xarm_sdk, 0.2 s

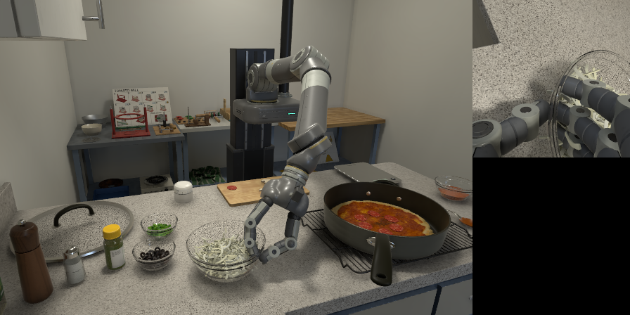R 852 -316 975, 33 -56 -77, -42 -81 41, 0, tips 0 -12 175, 30 18 177, 0 8 178, -30 10 177. Base. Camera 1430 -557 1415, -90 28 -33, 30 95 0
arm.set_servo_cartesian([852.4, -315.9, 974.9, 151.9, -29.8, -12.5])
arm.set_gripper_position(0)
arm.move_thumb(0.0, -12.1, 175.0)
arm.move_index(30.3, 17.5, 177.2)
arm.move_middle(0.0, 8.5, 178.2)
arm.move_ring(-30.3, 9.9, 177.5)
base.move(0.0, 0.0, 0.0)

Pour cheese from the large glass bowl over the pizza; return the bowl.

arm.set_servo_cartesian([852.6, -312.6, 986.8, 145.8, -29.5, -9.6])
arm.move_thumb(0.0, 16.0, 158.9)
arm.move_index(30.3, 3.4, 171.6)
arm.move_middle(0.0, -9.1, 170.4)
arm.move_ring(-30.3, -5.4, 171.0)
